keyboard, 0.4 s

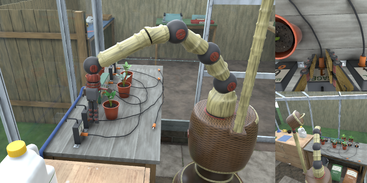R -213 640 975, -4 100 1, -10 0 -100, 27. Base. Camera 691, 0 45 89, 100 0 0

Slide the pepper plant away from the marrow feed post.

> d51 r36 s5 k1 q2 j5
